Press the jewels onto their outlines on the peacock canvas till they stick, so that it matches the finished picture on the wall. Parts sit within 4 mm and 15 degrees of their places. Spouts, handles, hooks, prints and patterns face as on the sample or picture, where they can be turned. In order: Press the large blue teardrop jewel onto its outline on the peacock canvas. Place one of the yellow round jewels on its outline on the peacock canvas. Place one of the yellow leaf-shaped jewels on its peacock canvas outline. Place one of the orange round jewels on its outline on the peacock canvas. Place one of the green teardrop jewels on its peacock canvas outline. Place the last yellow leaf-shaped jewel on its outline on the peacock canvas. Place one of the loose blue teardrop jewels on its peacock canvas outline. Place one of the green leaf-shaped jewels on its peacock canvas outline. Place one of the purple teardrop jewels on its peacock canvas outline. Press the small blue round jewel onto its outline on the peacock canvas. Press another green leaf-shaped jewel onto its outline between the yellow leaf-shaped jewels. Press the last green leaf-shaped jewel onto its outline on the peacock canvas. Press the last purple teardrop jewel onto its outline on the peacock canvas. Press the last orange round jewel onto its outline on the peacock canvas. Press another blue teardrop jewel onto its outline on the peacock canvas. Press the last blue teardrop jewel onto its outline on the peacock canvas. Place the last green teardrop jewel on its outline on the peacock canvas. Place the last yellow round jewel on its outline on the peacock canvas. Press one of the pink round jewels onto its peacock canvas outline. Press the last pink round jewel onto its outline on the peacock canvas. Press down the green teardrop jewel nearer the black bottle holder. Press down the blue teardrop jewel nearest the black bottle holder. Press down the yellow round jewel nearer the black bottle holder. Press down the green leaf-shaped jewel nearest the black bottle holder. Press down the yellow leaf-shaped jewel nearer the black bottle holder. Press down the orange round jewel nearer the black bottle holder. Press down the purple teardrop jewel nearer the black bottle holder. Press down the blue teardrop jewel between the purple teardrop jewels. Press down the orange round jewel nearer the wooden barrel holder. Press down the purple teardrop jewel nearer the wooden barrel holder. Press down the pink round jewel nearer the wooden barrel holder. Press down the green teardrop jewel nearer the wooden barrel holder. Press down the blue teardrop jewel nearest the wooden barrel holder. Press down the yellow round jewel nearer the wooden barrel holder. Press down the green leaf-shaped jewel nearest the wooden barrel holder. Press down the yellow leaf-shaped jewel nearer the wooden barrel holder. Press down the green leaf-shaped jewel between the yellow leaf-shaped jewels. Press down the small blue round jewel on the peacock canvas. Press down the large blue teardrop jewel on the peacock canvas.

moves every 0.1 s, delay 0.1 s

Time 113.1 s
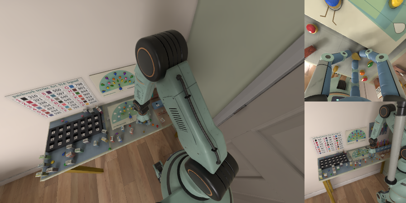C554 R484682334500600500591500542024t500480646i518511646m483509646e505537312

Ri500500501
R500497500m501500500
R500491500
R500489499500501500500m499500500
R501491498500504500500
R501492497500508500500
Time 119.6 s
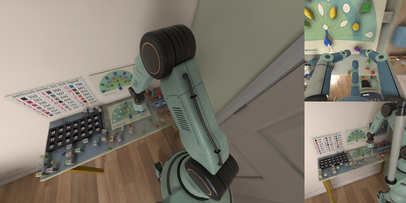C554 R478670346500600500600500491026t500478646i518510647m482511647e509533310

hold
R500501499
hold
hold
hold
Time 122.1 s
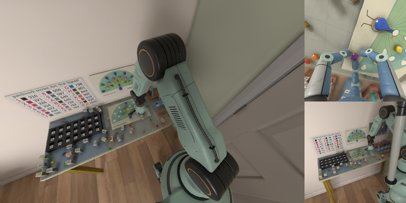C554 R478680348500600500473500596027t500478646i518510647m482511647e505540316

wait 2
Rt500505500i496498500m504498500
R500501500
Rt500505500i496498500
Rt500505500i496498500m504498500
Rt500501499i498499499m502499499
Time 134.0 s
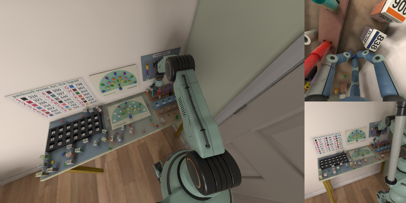C554 R510682417496600508472491596010t500487647i512507647m488506647e527567343

R504501499500505500500
R508501498500509501500
R510501498500509501500m501500500
R509501498500507501500t500499500
R505501499500504500500
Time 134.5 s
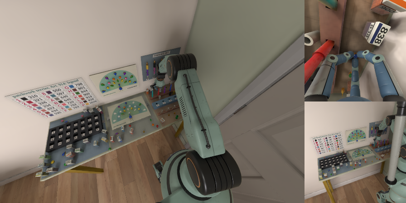C554 R514682417496600509484491598010t500488646i512507647m488507647e529566343

Rm501500499
Ri499499500
hold
Ri498499500
Rt500496501i501501500m499501500
R500497500t500491501i505503500m495503500
R500492500t500490500i505504499m495504499
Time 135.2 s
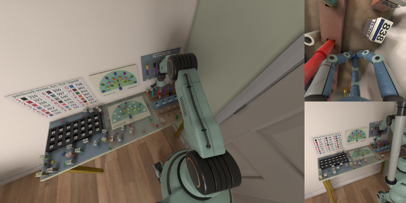C554 R514682416496600509485491598013t500486646i513507647m487507647e529565343

R500490500499498500500t500495500i504503500m496502500
R499491499498495499500t500500499i502501500
R499494499497493498500t500502500
R498496499497493498500
R498498500497494499500
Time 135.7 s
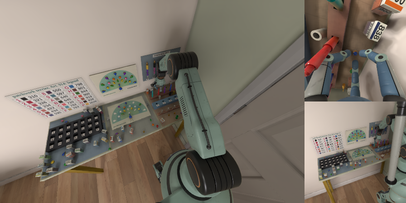C554 R514677416498600505476495597024t500480646i517510647m483510646e529565342

R499499500498495499500
R500500500499496500500
hold
hold
R501505501499502498500
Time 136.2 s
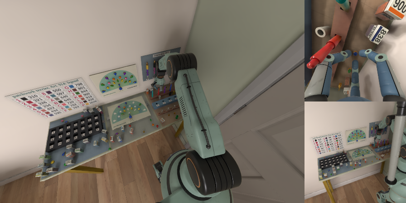C554 R514677416498600502470497595023t500480647i517510647m483510646e529566343

R502509503499504497500
R502511502
R501509500500501500500
R500506500
R500504500
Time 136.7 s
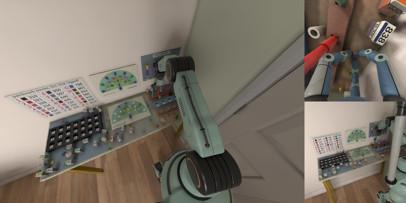C554 R514682416501600501474499597023t500480647i517510647m483510646e528570344

hold
hold
Rt500505500i496497500m504498500
hold
Rt500505500i495497500m504498500
Rt500505500i495498500m504497500
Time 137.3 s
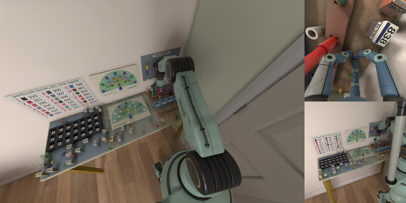C554 R514682416501600502474499597016t500484647i514508647m486508647e528570344

Rt500501499i498499499m502499499
Rt500502499i496498498m503498498
Rt500503499i496498498m504498498
hold
hold
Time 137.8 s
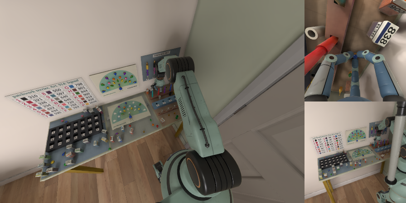C554 R514682416501600502474499597011t500487646i512506646m488507646e528570344

Rt500502499
hold
R500501501
R500502501
hold
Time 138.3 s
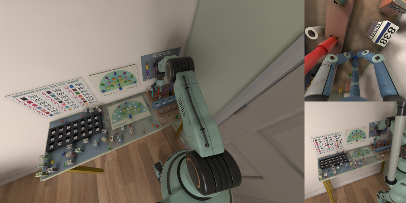C554 R514682416501600502474499597010t500487646i512506646m488507646e528570344

hold
R500501500
R500500500
R500499500
R500497500
R500496500
R500497500
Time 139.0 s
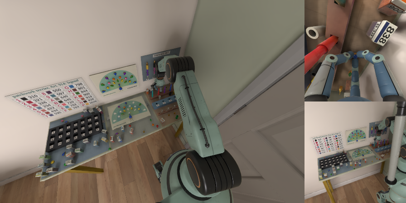C554 R514681416501600502474499597010t500487646i512506646m488507646e528569344

R500498500
hold
hold
hold
R500497499502500500500
R500495498504499501500
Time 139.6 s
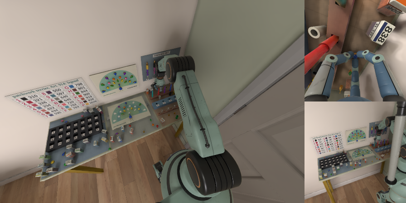C554 R514681416501600502474498597010t500487646i512506646m488507646e528568343

R501492497505497502500
R502489495505495503500
R502479495504494504500
R501469495502494504500
R495462494501493503500
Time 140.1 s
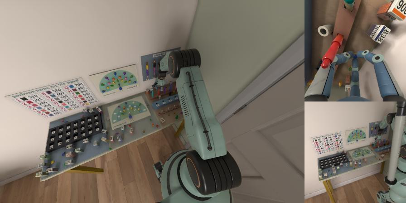C554 R515673415495599510467489594010t500487646i512506646m488507646e531556338

R487460492501493502500
R477469488500498500500
R469481484498505499500
R463490480497514500500
R459494476497521501500
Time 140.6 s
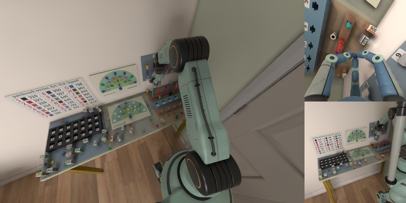C554 R501656407493599510470489595010t500487646i512506646m488507646e525545330

R459497470495523500500
R463499467493522499500
R463501463493522499500
R464502461495522499500
R463502457497521498500
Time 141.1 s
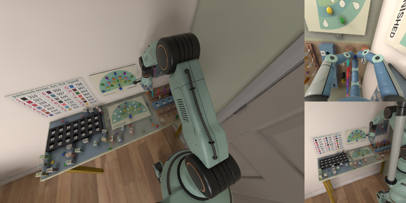C554 R482656389497600503508497600010t500487646i512506646m488507646e515541322

R462501455498520498500i496500499
R460500455498519499500
R460501457498517500500
R464504462499514500500
R469510468499511500500
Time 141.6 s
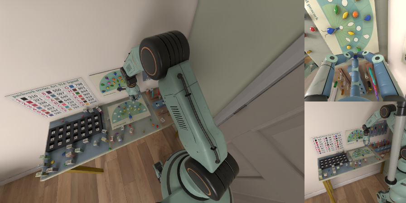C554 R460657363500600500544499590010t500487646i511507647m488507646e504538312

R476523477499507500500
R483534485499504500500
R491536491499503501500
R497531495500503501500
R500521497501503500500i497498498
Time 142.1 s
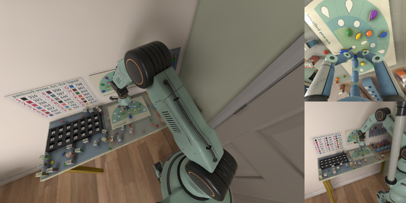C554 R452673354500600499553500585010t500487646i511507647m488507646e496546314

R501512498501502500500
R501507499
R501503500500501501500
hold
R500500500500500500500
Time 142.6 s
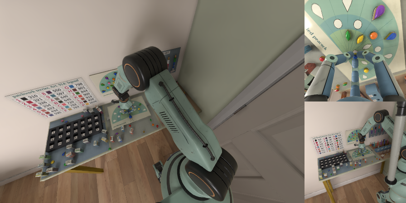C554 R452676354500600500555500584010t500487646i511506646m488507646e495548314

hold
hold
R499501500
R499503500
R499506500
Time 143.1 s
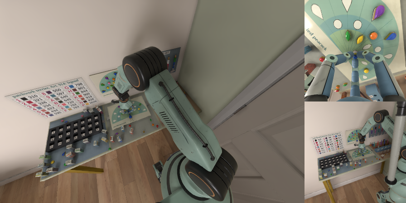C554 R452677354500600500555500584010t500487646i511506646m488507646e494548315

R499509500
R500508500
R500505500
R500503500
hold
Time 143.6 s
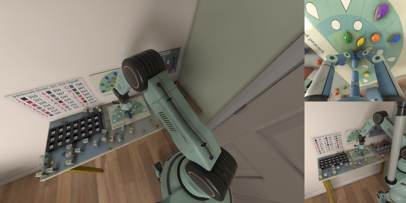C554 R451680354500600500555500584011t500487646i512506646m488507646e493550316

hold
R500501500t500501500i498499500m502500500
R500500500t500499500i499500500m501500500
Rt500498500i502501500m498501500
R500499500t500497500m498501500
R500495500t500498500i502501500
R500490500
R500491500t500499500i501501500
R500496500t500499500i501501500
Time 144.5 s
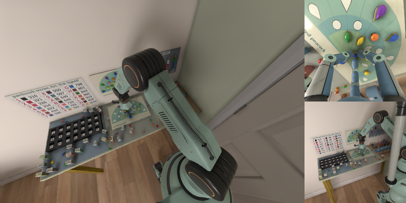C554 R451677354500600500555500584016t500484646i514508646m486508647e494548315

hold
R500500500
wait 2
R501493500t500496500i504502500m496502500
R504486499500501500500
R514479495500505500500
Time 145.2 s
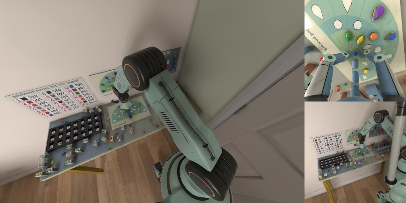C554 R452675354500600500555500584021t500482646i516509646m484509647e496546313

R525476491500509500500
R538480487500513500500
R547487483500517500500
R549494483500518500500
R547499483499517499500
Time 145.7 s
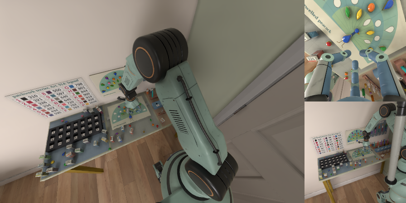C554 R471665348499600501573500569025t500480646i518510647m482510647e509531308

R546502484499516499500
R544505485500515499500
R537508487500513499500
R527511490500510499500
R516511494
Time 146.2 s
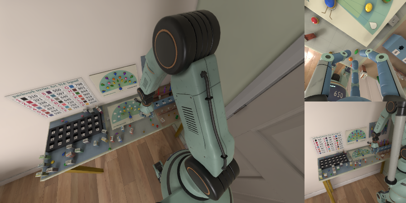C554 R493667340500600500589500546025t500480646i518510647m482510647e517527307

R507509498499502500500
R502506500
hold
R500500500
hold
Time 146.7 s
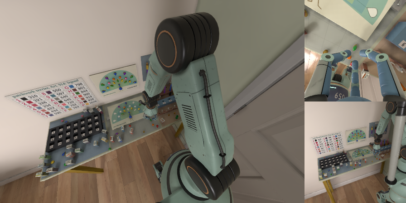C554 R497671339500600499590500543025t500480646i518510647m482510647e517528309

hold
R500506500
R500513500
R499521500
R499524501
R500518500
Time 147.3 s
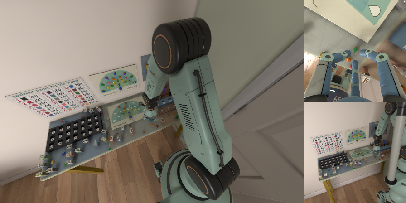C554 R497679339500600499590500543025t500480646i518510647m482510647e514534314

R500511500501500500500
R500506500
R500503500
hold
hold
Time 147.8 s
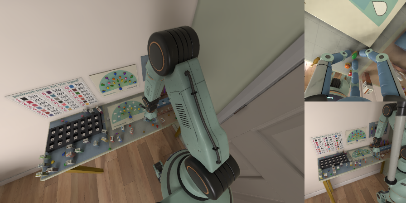C554 R497682339500600500590500543025t500480646i518510646m482510646e512536316

Rt500504500i496498500m504498500
R500501500
Rt500505500
Rt500504500i496498500m504498500
Rt500504500i496498500m504498500
Rt500501500i499500500m501500500
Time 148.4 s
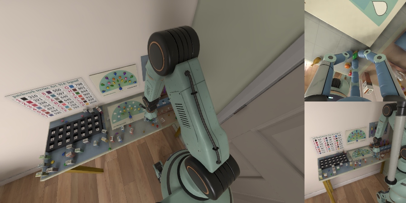C554 R497682339500600500590500543015t500485647i514508647m486508647e512536316

R500502500t500502499i497498498m503498498
hold
R500502500t500503499i497498499m504498499
hold
hold
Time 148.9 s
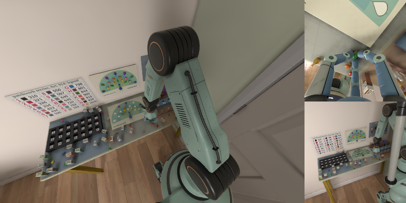C554 R497682339500600500590500543013t500486646i513507646m487507646e512536316

R500500500
R500499500
R500498500
R500497500
R500496500
hold
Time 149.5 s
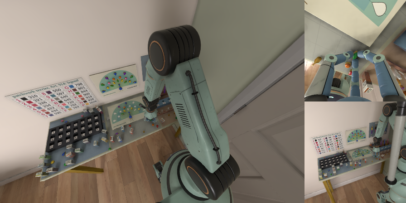C554 R497680339500600500590500543013t500486646i513508646m487508647e513535315

hold
hold
R500493500
R500485500
R496474502
R491467504
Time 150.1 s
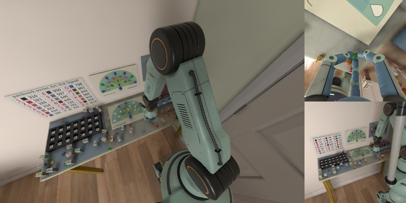C554 R496676339500600500590500543013t500486646i513508646m487508647e515530311

R480470510500501500500
R469479516499502500500
R457490522
R449498526500502500500
R446501528m502497499
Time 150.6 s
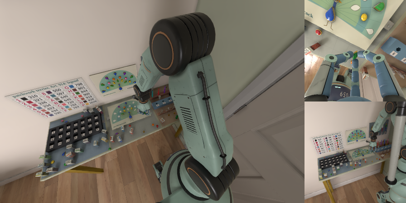C554 R480664347500600500591500541013t500486646i513508646m487508647e510531309

R447503527500502500500
R448508526
R454513524500502501500
R467519518501502501500
R480522511
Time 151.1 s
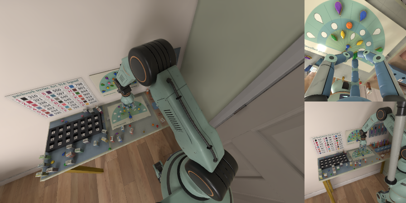C554 R453669361501600499593500537013t500486646i513508646m487507647e496548316

R490518505
R496512502
R499506500
R500502500
R501501500
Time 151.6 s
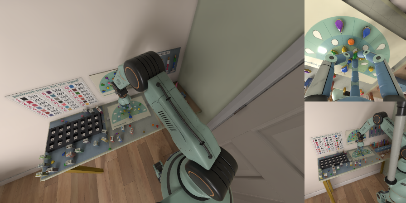C554 R448676363500600500593500537013t500486646i513508646m487507647e493553318

hold
hold
hold
R500501500500501500500i498497499m503499499
R500503500500502500500
R500508500
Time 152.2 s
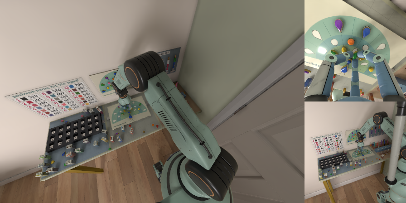C554 R449677363500600500593500536013t500486646i513507647m487507647e493553318

R500511500
R500510500
R500506500
hold
hold
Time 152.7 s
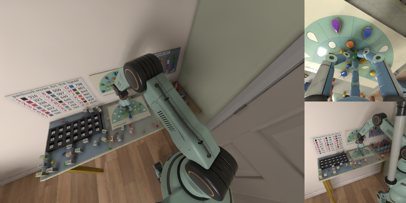C554 R448680363500600500594500535013t500486646i513507647m487508647e492555319

R500502500t500501499i499499499m501499499
R500500500t500499500i499500500m500500501
Rt500498500i502501500m498501500
R501499500t500498500m498501500
R501495499i502501500
R500490500
R499491500t500499500
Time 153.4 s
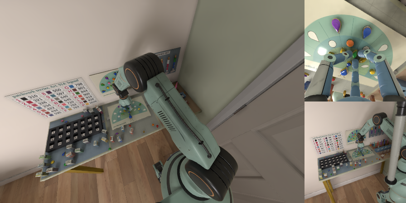C554 R449678363500600500594500535018t500483646i515508647m485509647e493554318

R500496500
hold
hold
hold
R502496502500498501500t500505500i495498500m504497500
R504490505501497501500
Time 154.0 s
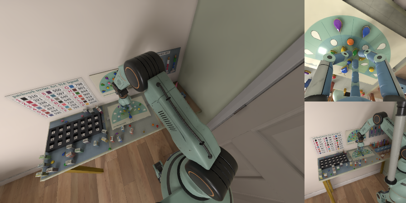C554 R449676363500600500593500536017t500484647i515508647m486508647e494552318

R505484507502497500500t500505500i495498500m504497500
R506479507502496500500t500501500i498499499m502499499
R506470506501494499500t500507497i490495495m510495495
R508464505501490498500t500502500i498499500m502499500
R512468507501480498500t500506497i492495496m508496496
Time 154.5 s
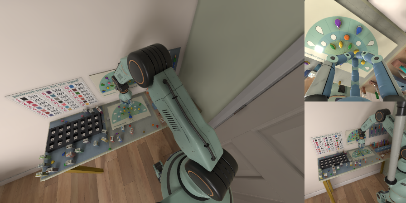C554 R452662367500600503589498546001t500491645i507504645m493504645e499544315

R516476510501470497500t500512493i485491490m515491490
R520487513500464497500t500502499i497498498m503498498
R524495515500462497500t500500501i499500500m501500500
R529497518501464497500
R533496521501466497500t500501500
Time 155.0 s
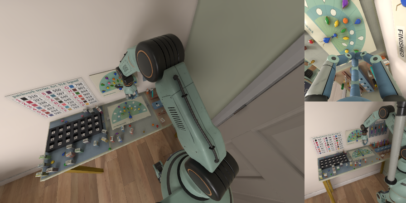C554 R465655375502600506542494591001t500491646i507504645m493504645e506539316

R533495522501467497500t500499500i502501501m499501501
R532496522502465496500
R530496520502464496500t500499501i501501501m499501501
R529496519502465495500
R529496520502465495500
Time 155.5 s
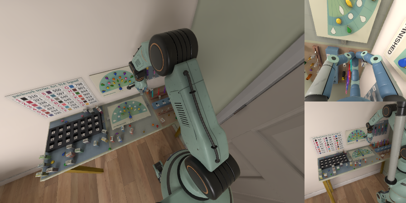C554 R482652387504599511477490597003t500490647i509505647m492505646e514537319

R529496520502465495500
R528496520501464495500
R528497520501464494500
R529498519501463494500
R530500518501464494500
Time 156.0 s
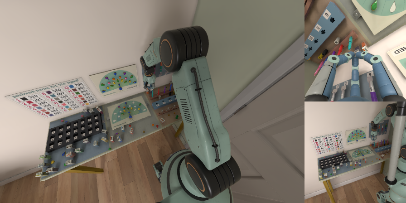C554 R499651399504599516416495554003t500490647i508505647m492505646e521537322

R531502518501465493500
R531503518501465493500
R531503520501465493500
R531504521501465492500
R528505521501466491500
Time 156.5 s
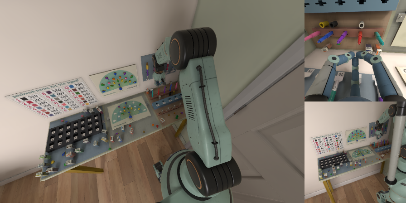C554 R515652409505598520400506497003t500490647i508505647m492505646e528540327

R527505521500465491500
R526507520500465490500
R524510518500467490500
R519517515500474492500
R516523514501483494500
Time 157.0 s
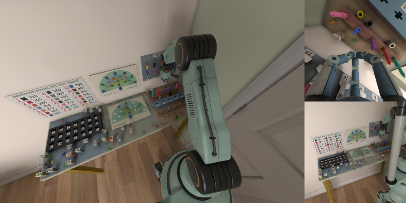C554 R529659421508597524424522438003t500490647i508505647m492505646e533547334

R510525512502492496500
R505522510502499497500
R502517507502502498500
R501511505502502499500
R501506502
